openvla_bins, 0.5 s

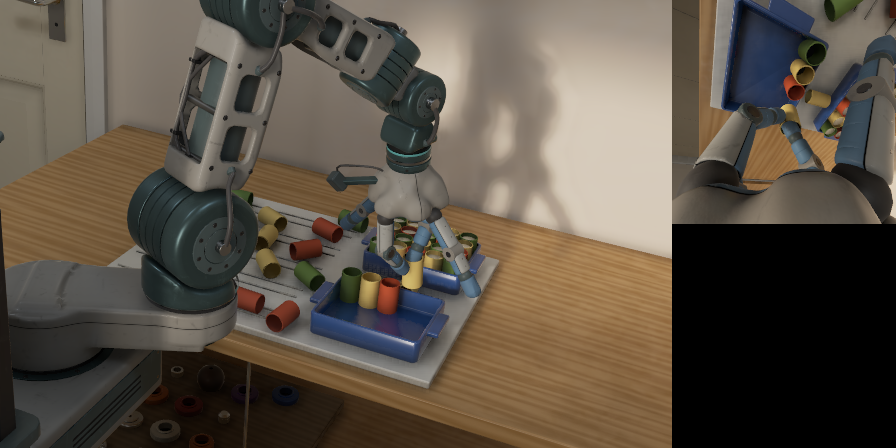R 102 52 1379, 3 83 55, 71 -41 58, 0, tips 0 -10 158, 119 0 142, 0 8 158, -116 0 145. Base. Camera 764, 9 -89 -44

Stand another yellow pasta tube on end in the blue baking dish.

130 129 128 128 128 126 0 128 128 128 128 128 128 128 128 128 128 128 128 128 128 128
